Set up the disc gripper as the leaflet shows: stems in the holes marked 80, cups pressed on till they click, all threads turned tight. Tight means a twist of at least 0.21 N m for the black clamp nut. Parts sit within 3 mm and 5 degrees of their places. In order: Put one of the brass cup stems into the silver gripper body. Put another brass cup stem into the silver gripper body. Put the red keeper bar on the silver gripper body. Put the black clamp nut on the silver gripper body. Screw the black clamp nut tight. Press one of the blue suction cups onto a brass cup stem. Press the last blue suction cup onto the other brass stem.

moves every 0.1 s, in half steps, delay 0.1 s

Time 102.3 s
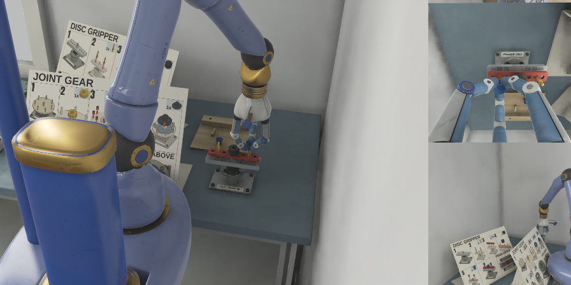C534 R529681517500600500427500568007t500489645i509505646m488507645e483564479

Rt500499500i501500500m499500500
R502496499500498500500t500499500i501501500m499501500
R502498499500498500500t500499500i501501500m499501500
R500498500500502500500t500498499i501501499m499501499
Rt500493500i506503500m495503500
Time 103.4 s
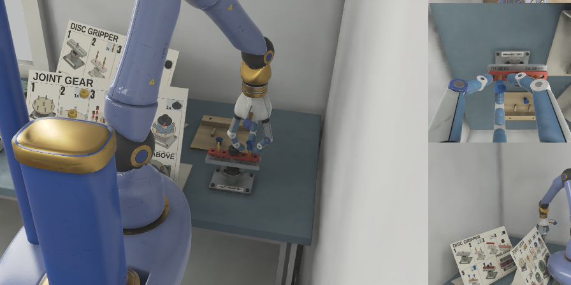C534 R529681517500600500426500568031t500477646i520512646m479512647e483564479

R500482500
R499468503
R493466520
R483472541
R473482564
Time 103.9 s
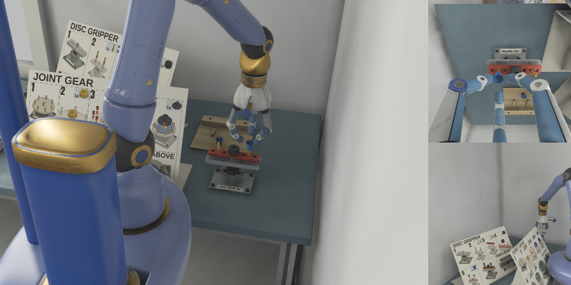C534 R528675520500600500427500568031t500477647i520512647m480512647e480563477

R466490584
R464496592
R462500593501500502500
R462510593
R463524591
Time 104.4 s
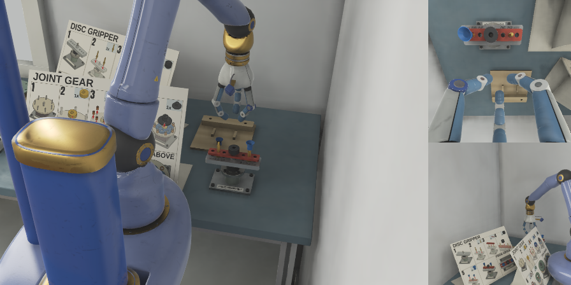C534 R518673543500600500427500568031t500477647i520512647m480512647e481565486

R468548576
R474570562
R483580541
R490580524
R496570509
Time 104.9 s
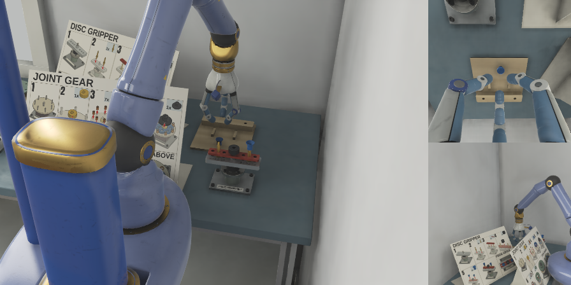C534 R511689561500600499426500568031t500477647i520512647m480512647e486574503

R499554503
R500536500
R500520500
R500510500
hold
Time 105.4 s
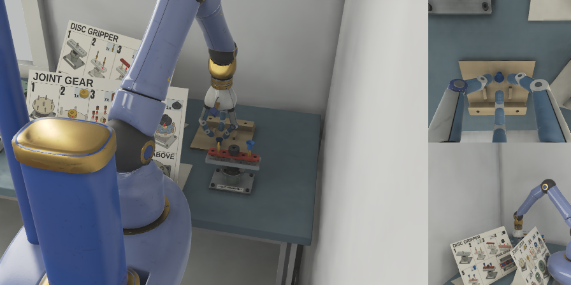C534 R511700562500600500426500568031t500477647i520512647m480512647e489580509

hold
hold
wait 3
R501512497
R501524497
R502528499
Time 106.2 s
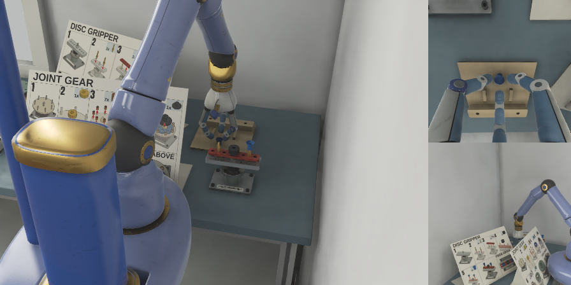C534 R511703561500600500426500568031t500477647i520512647m480512647e489581510

R500524500
R500518500
R500510500
R500506500
hold
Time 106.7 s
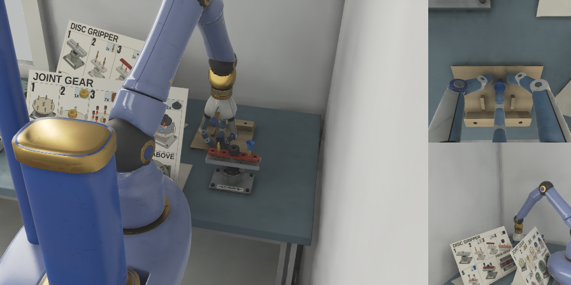C534 R511708562500600500426500568031t500477647i520512647m480512647e491583513

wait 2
Rt500505500i496497500m505497500
hold
Rt500505500i495497500m505497500
Rt500505500i495497500m505497500
Rt500505500i495497500m505497500
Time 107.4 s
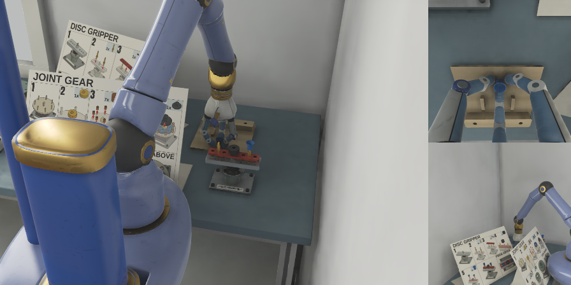C534 R511708562500600500426500568021t500482647i516509647m484509647e491584513

Rt500505500i495497500m505497500
Rt500505500i495497500m505497500
Rt500502499i497498498m504498498
Rt500506497i492495495m509495495
Rt500509494i487493491m513492491
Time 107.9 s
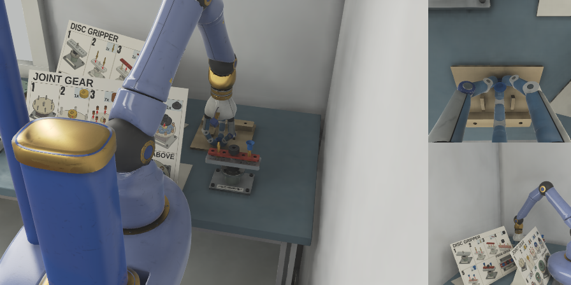C534 R511708562500600500426500568011t500487647i512507648m488507648e491584513

Rt500510494i486492491m514492491
hold
Ri487493493
hold
hold
